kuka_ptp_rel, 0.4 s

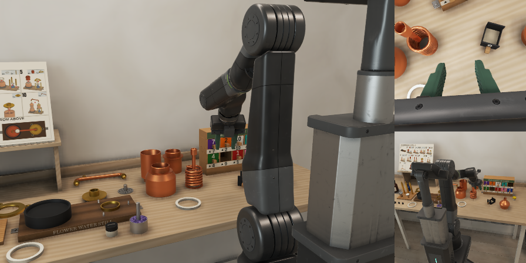R joints 4 10 101 -12 41 22, 506 -124 182, 45 -17 -88, -33 -94 1, 44. Torso joints 312. Base. Camera -522 434 506, 89 -39 -23, -40 -92 0

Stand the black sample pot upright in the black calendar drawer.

PTP_REL {A1 -20.14, A2 -6.01, A3 7.85, A4 -15.15, A5 7.69, A6 36.93}
GRIP(50.7)
